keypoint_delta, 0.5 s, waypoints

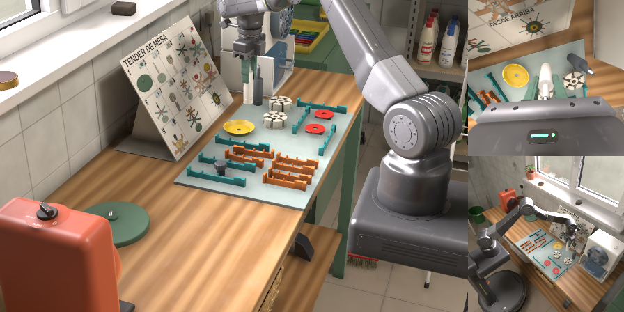R 47 727 1782, 0 100 0, 52 0 85, 27. Base. Camera 859, 0 49 87, 100 -1 0

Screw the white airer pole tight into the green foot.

R444484400526501520475501480 B500500500
